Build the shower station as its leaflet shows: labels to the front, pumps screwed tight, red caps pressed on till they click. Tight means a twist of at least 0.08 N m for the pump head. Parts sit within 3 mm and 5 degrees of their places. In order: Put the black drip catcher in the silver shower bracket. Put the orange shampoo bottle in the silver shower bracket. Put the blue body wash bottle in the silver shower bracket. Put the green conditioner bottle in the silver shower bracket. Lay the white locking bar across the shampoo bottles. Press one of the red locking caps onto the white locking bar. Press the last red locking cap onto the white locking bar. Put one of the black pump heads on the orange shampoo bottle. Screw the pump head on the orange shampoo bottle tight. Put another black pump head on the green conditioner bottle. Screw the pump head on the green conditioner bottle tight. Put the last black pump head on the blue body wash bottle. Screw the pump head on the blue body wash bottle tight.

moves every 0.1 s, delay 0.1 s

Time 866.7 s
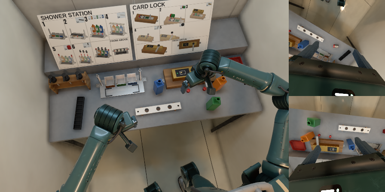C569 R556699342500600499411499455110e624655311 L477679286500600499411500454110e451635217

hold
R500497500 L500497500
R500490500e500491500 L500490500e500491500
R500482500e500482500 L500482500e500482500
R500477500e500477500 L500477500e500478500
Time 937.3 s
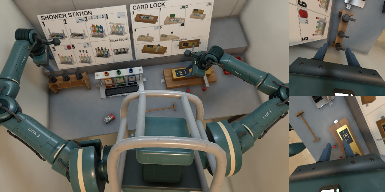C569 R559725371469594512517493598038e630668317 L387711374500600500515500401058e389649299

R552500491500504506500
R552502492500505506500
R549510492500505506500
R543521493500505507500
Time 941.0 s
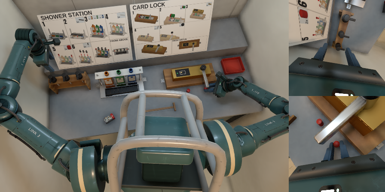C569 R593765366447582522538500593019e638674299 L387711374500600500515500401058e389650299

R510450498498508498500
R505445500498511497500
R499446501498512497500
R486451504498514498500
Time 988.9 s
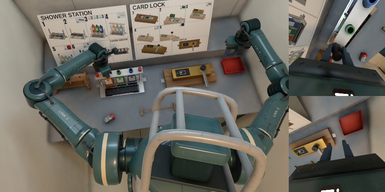C569 R615726399500600500600500500034e632671326 L449738375500600500535500406031e409658316

L500501500501554500500e500500500
L500501500501554500500
L500501501501554500500
L500501501501554500500
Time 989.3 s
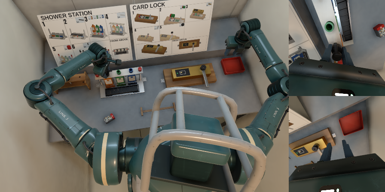C569 R615726399500600500600500500034e632672326 L449738375500600499456499410031e409659316

L500501501501554500500
L500501500501554500500e500499500
L500500500501554500500
L500500500501554500500
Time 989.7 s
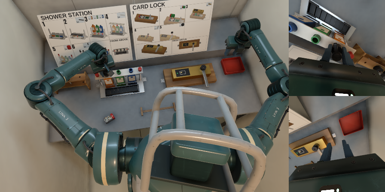C569 R615726399500600500600500500034e632671326 L448739375500600499405499470031e409660316

L501500500501551499500
L501500500500532499500
L501500500500512500500
hold
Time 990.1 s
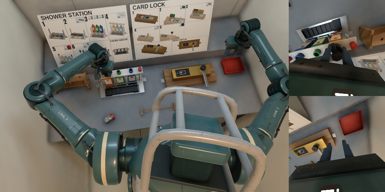C569 R615726399500600500600500500034e632671326 L448739375500600500407500536032e409661316

hold
L500500500500501499513
hold
hold
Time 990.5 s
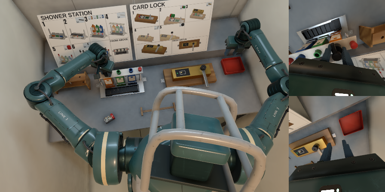C569 R615726399500600500600500500034e632671326 L448739375500600500407500537033e409661316

L500500500
hold
hold
L500485500
L499469500500499501506
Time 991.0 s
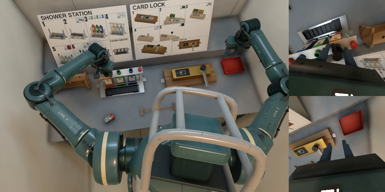C569 R615726399500600500600500500034e632671326 L449739375501600500407501538045e409661316

L497458499500493500500e497482493
L493458498500486500500
L486469499500473500500
L480483499499462500500
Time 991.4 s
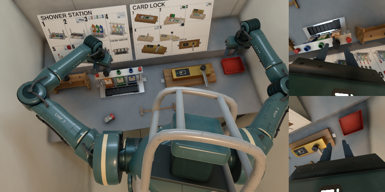C569 R615726399500600500600500500034e632672326 L447723375500600500404500528051e407654312

L477492498499458500500
L477496498500457500500
L478499498500457500500e494498490
L478500498500457500500e494499490
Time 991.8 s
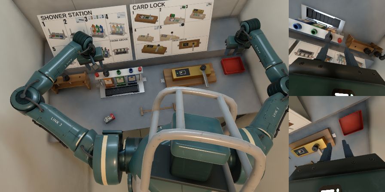C569 R615726399500600500600500500034e632672326 L438718374500600500405500468051e404654308

L477500498500457500500e494500490
L477500498499457499500e495501492
L478500498500457499500e495501492
L478500498500457500500
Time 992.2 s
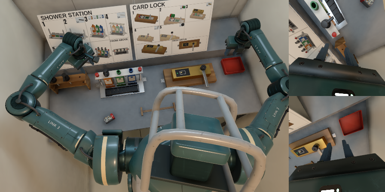C569 R615726399500600500600500500034e632671326 L428718373500600500444500417051e401654304

L478500498500457500500
L477500498500456500500
L478500499500457500500
L478500499500457500500
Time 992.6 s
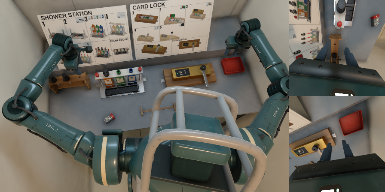C569 R615726399500600500600500500034e632671326 L418718372500600500506500400051e399655300

L478500498500457500500e498498495
L477500498500457500500
L477501498500457499500
L477505498500457499500
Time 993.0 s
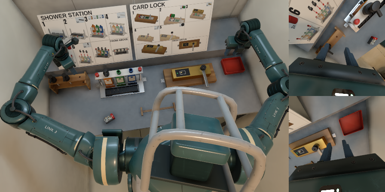C569 R615726399500600500600500500034e632672326 L409717371500600500565500424051e398655297

L478509498500457500500
L479512498500458500500
L481514498500463500500
L484515499500470500500
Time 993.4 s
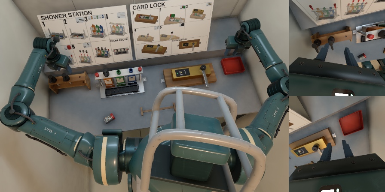C569 R615726399500600500600500500034e632671326 L399721370500600500598500478051e397657296

L489513500500478500500
L493510499500486500500e501498503
L496505500500493500500e501496501
hold
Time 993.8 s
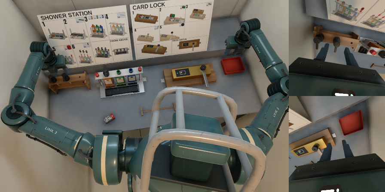C569 R615726399500600500600500500034e632672326 L394727370500600500599500513051e397658296

hold
hold
hold
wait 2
L501509500
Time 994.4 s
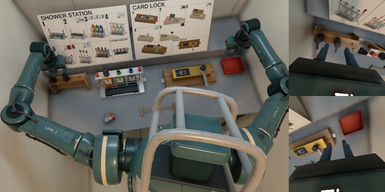C569 R615726399500600500600500500034e632671326 L393727370500600500599500515051e397658296

L502518500
L501523500
L500523501
L500522500
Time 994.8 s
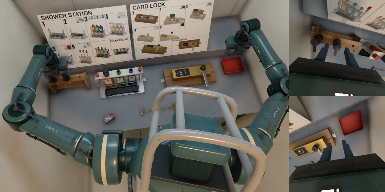C569 R615726399500600500600500500034e632671326 L394733370500600500599500515051e397659297

L500521500
L500517500
L500512500
L500506500
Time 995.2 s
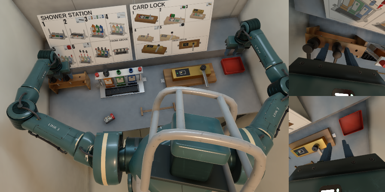C569 R615726399500600500600500500034e632671326 L394742370500600500599500515051e398662299

hold
hold
L500500500500500500465
hold
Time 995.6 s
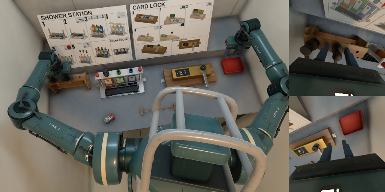C569 R615726399500600500600500500034e632671326 L394744370500600500599500515051e398662299

hold
hold
hold
hold
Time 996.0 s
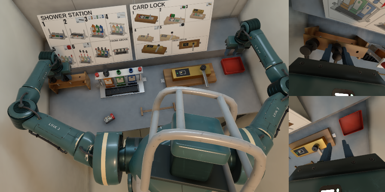C569 R615726399500600500600500500034e632671326 L394744370500600500599500515031e398662299

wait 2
L500484500
L500466500
L500453500
L500448500
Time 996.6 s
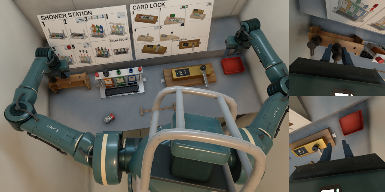C569 R615726399500600500600500500034e632671326 L394734370500600500599500515031e397661298

L502446500
L506447500e501485497
L513449501e503484501
L522452502e505482504
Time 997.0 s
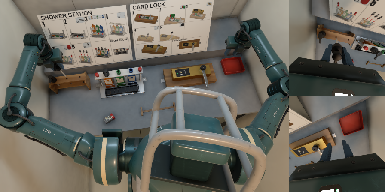C569 R615726399500600500600500500034e632671326 L395711370500600501599500515031e397655295

L533462503e506485507
L543473504499499500500e507488509
L550486504e508490512
L553495505e509491514
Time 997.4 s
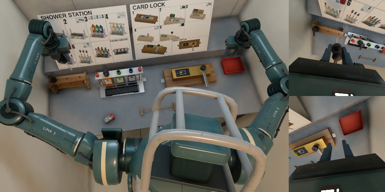C569 R615726399500600500600500500034e632671326 L411696372500600500599500516031e399649297

L554500506500500499500e511491516
L555501506
L555500505
L554501505500499499500
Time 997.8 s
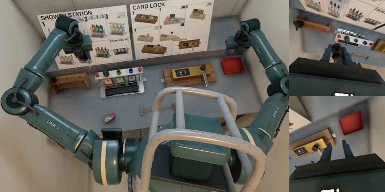C569 R615726399500600500600500500034e632672326 L435696374500600500599500516031e404645304

L552506505
L549513505
L541519504e518497520
L531522503
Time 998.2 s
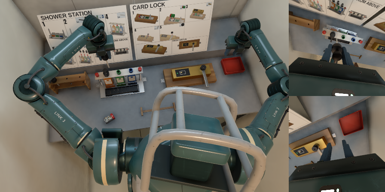C569 R615726399500600500600500500034e632671326 L457699376500600500598500517031e412642314

L519519502
L511513501
L505506501
hold
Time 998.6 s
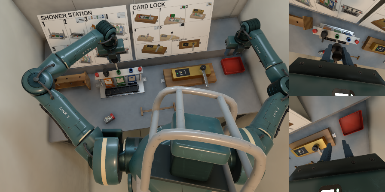C569 R615726399500600500600500500034e632671326 L464706377500600500599500517031e417643319

L500500500
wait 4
L499504501500499500500
L499508501
L499514501
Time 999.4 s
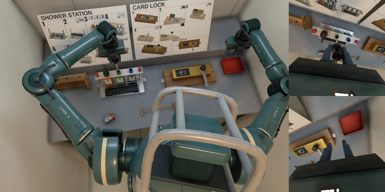C569 R615726399500600500600500500034e632671326 L464708377500600500598500518031e417643320

L500519500
L500525499
L500528500
L500527500
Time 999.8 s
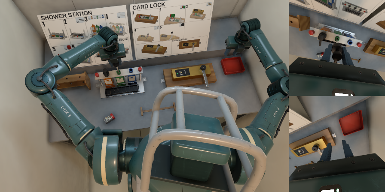C569 R615726399500600500600500500034e632671326 L464717377500600500598500518031e417647321

L501523500
L501516500
L500510500
L500505500
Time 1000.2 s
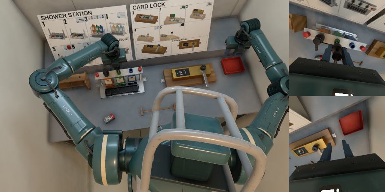C569 R615726399500600500600500500034e632671326 L464726377500600500598500518031e417651322

hold
hold
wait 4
L500505501
L500511501499500501500
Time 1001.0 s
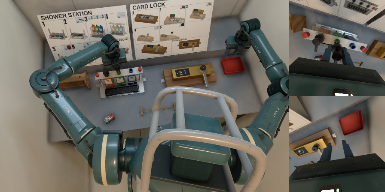C569 R615726399500600500600500500034e632671326 L464727377500600500598500518031e417651323

L500514500
L500513500e502502502
L500511500
L500508501
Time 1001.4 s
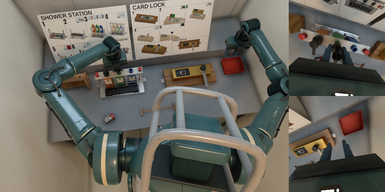C569 R615726399500600500600500500034e632671326 L464732377499600499598501518031e418653324

L500507500
L500505500
L500505500
L500505500
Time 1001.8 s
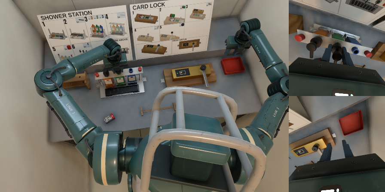C569 R615726399500600500600500500034e632671326 L464735377499600499598501518031e418654325

hold
hold
L499502500
L499502500500496500500
L499501500500479500500
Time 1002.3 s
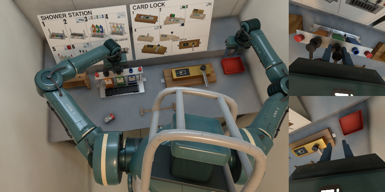C569 R615726399500600501600500500034e632671326 L464735377500600499598501518031e419654325

L498501499500460500500
L499502499500450500500
L500501500500455500500e502496501
L501499500500492500500
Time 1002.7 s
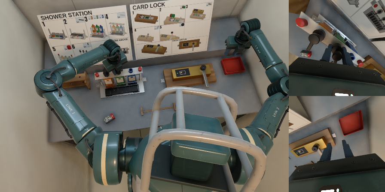C569 R615726399500600500600500500034e632672326 L464736377500600500578500563031e418654324

L501499500500530500500
L501500500500548500500
L501500501500551500500e501501501
L501500501500550500500
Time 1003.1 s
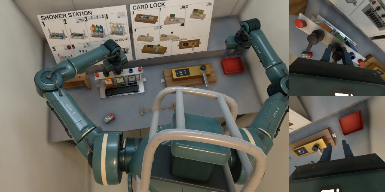C569 R615726399500600500600500500034e632671326 L464736377500600499590501543031e418655325

L500500501501550500500
L499500501501551500500
L499500500500545500500
L499500500500509500500
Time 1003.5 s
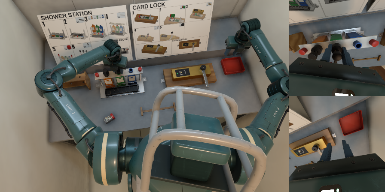C569 R615726399500600500600500500034e632671326 L464736378500600500595500469031e418656325

L499500500500470500500e501496500
L499500499500452500500
L500499499500453500500
L500500499500471500500
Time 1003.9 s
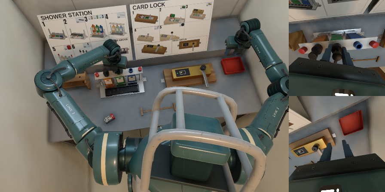C569 R615726399500600500600500500034e632672326 L464736378500600500600500492031e418655324

L501500500500489500500
hold
hold
hold
